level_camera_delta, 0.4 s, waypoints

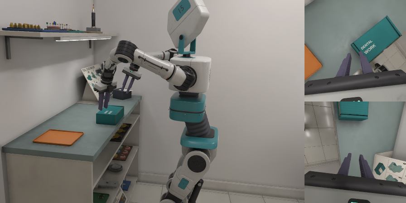R -176 403 1953, -34 93 12, -89 -36 29, 30. L -269 431 1584, -16 95 29, 62 -13 78, 30. Base. Camera 547, 1 24 97, 100 -4 0

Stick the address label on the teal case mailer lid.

R510488598508510515500 L502502517480451485500 B500500500
